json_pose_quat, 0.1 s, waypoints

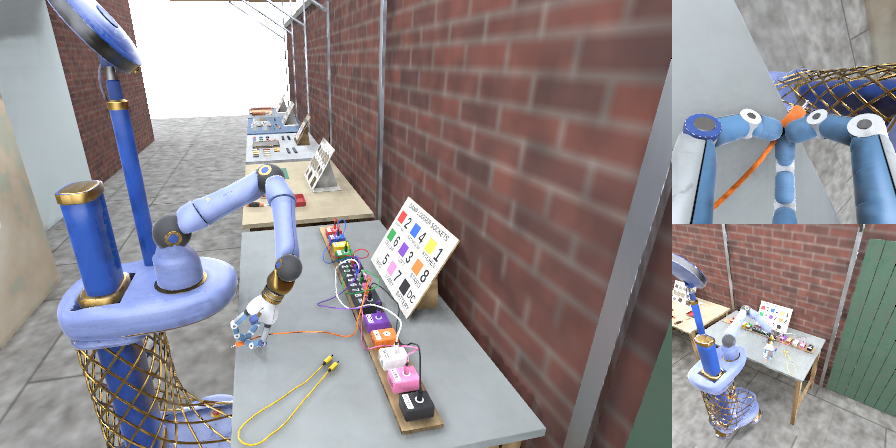R 255 -252 889, -55 -8 -83, -53 81 27, 5, tips 0 -11 132, 9 5 129, -8 6 132. Base. Camera 344 -1199 1618, 17 91 -38, 98 -19 -2
{"arm": {"position": [0.255, -0.252, 0.889], "rotation": [0.287, 0.307, -0.906, -0.052], "gripper": 0.005, "thumb": [0.000, -0.011, 0.132], "index": [0.009, 0.005, 0.129], "middle": [-0.008, 0.006, 0.132]}, "base": [0.000, 0.000, 0.000]}

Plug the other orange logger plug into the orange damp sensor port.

{"arm": {"position": [0.255, -0.252, 0.893], "rotation": [0.292, 0.312, -0.903, -0.056], "gripper": 0.000, "thumb": [0.000, -0.005, 0.129], "index": [0.005, 0.003, 0.128], "middle": [-0.001, 0.001, 0.126]}}
